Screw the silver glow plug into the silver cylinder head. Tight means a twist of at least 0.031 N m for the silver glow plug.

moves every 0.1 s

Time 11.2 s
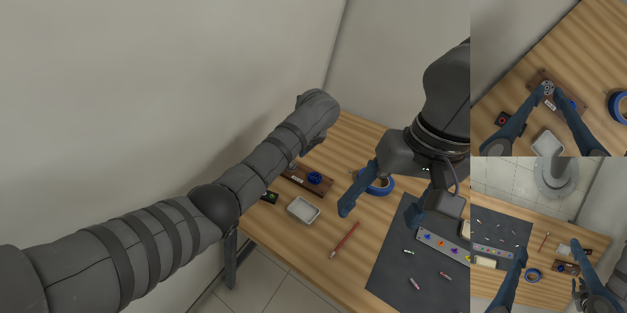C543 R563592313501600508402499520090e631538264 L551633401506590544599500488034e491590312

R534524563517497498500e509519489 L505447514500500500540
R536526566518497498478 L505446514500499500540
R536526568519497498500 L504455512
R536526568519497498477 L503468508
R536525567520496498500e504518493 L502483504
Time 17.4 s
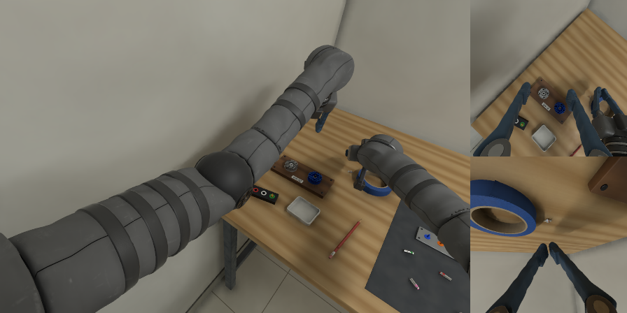C543 R607646409526567570404507528003e595585281 L553613406505590544599500489080e496576318

R496507495499506509500
R498504497499503505500
R499502499
hold
hold
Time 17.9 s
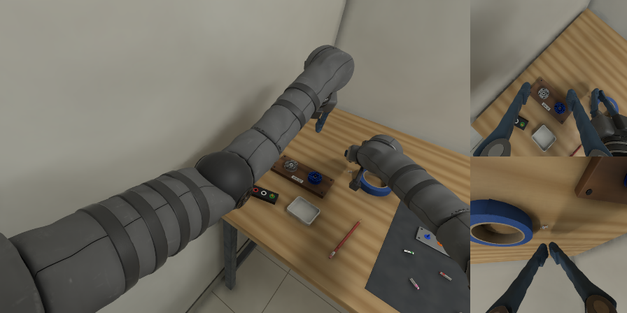C543 R606648408524570568406500533003e595586281 L553613406505590544599500489080e496576318

hold
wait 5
R500508501
R501515502499500500500
R500520502
R501519501
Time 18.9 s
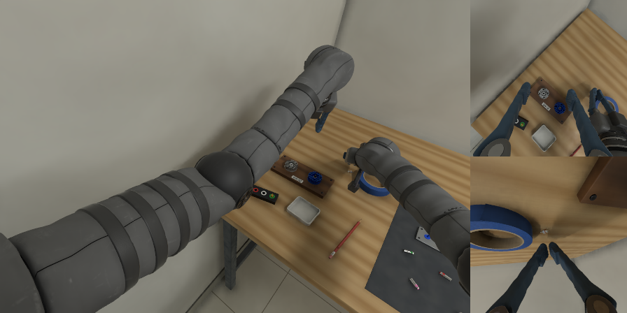C543 R606652408524570567406500533003e591585283 L553613406505590544599500489080e496576318

R500516500
R501512499
R500508500
R500505500
R500503500
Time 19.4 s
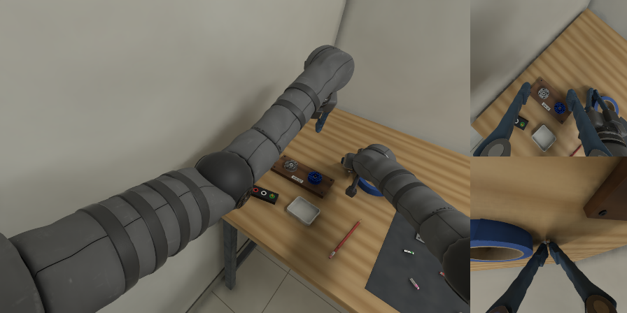C543 R606657408524570567406500533003e588586285 L553613406505590544599500489080e496576318

hold
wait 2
R499500498
R499499495499500500500
R498499493498501501500
R497499493
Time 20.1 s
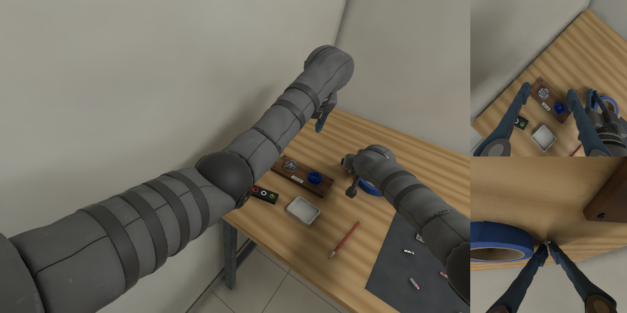C543 R606657407524571566406500534003e589587283 L553613406505590544599500489080e496576318

R495500493498501501500
R495500491498502501500
R493500489497503501500
R492501487496503501500
R490500485496503502500
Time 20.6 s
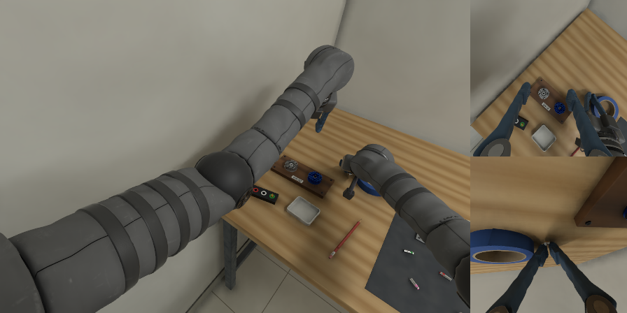C543 R603657403525574563407500536003e592589280 L553613406505590544599500489080e496576318

R490500482495504502500
R490500479495502502500e512506490
R489501477494500502500
R490501475494499502500
R489501474494499503500
